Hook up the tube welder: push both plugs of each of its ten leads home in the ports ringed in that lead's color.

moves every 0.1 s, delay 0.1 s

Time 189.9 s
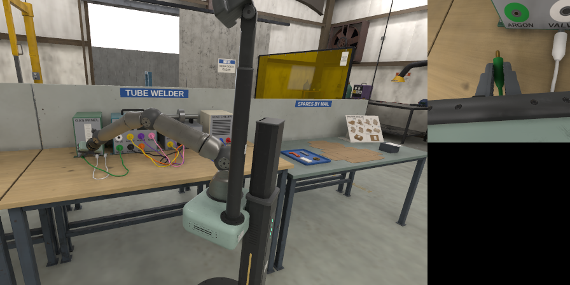C517 R317624565430561538566535566014e435554509

R496499510490510512500
R496499510490511513500
R496500509490511513500
R496499509490510512500
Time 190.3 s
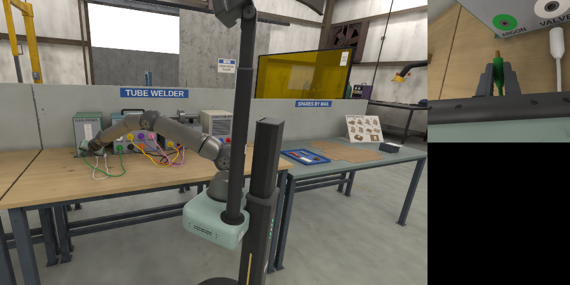C517 R316623569426553540567557548014e434555509

R496500510490510512500
R496500510490510513500
R495500511493508510500
R494500516497504505500
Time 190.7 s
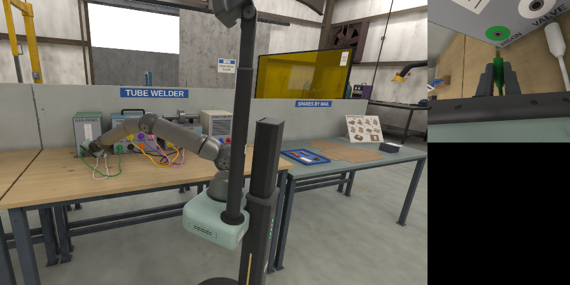C517 R314623574423546544560575528014e433559509

R494500515
R497500510
R498500504
hold
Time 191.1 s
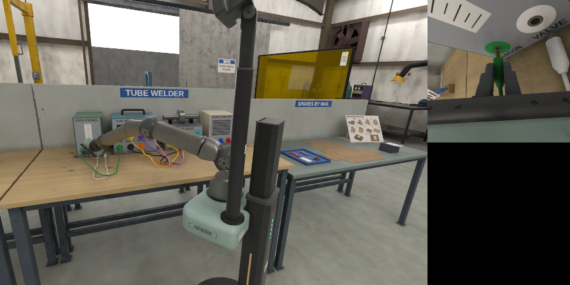C517 R312623579423545545559576526014e432566513

hold
hold
R499499501499500500500
R499499502
R498500504
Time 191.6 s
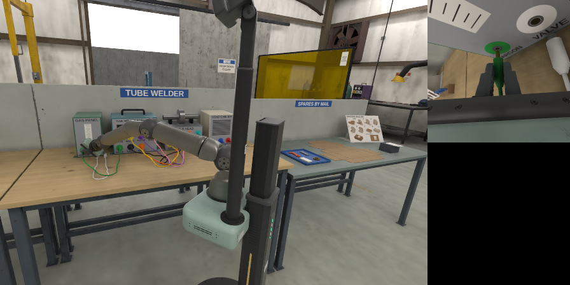C517 R311623579422545544559577526014e432566513

R497501506
R497501509
R498499509501501500500
R499499507
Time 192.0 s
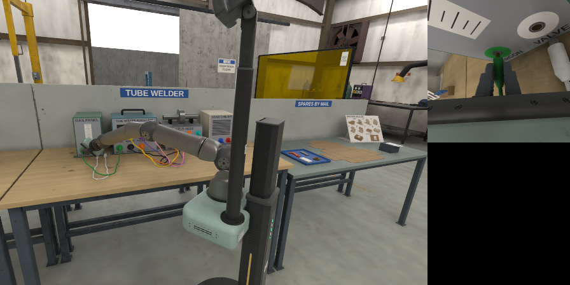C517 R310623581423545544559577525014e432570515

R499499505501500501500
R500499504
hold
hold
